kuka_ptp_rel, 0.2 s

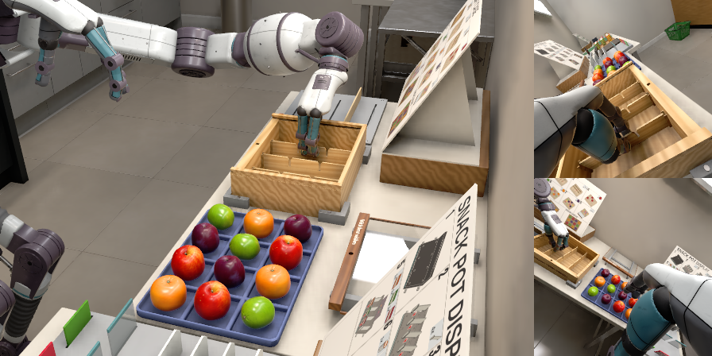R joints 145 58 -72 133 84 -98 73, 575 -172 1101, 0 0 -100, 100 0 0, 119, tips 21 -14 152, 30 130 154, 6 130 155. L joints 103 34 -47 67 98 -91 -62, 873 198 843, -1 -7 -100, 0 100 -7, 0, tips 21 -49 152, 33 -67 155, 10 -67 154. Torso joints 272. Base. Camera 1154 -966 1459, -27 82 -50, 95 31 -1

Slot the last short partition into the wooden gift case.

L: PTP_REL {A1 -0.14, A2 0.06, A3 0.06, A4 0.16, A5 -0.03, A6 0.17, A7 -0.05}
L: SET_thumb({thumb_x -2.1, thumb_y 24.3, thumb_z 10.5})
L: SET_index({index_x 2.5, index_y -11.8, index_z 5.1})
L: SET_middle({middle_x 1.7, middle_y -10.8, middle_z 5.9})
